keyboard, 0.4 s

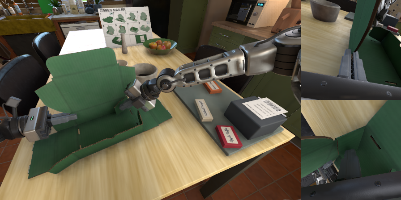R -107 351 351, -76 64 9, 63 77 -11, 0. L -278 348 301, 88 15 44, 45 -3 -89, 2. Base. Head -15 42. Camera 399, 0 67 74, 100 0 0

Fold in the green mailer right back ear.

R> w1 L> x2
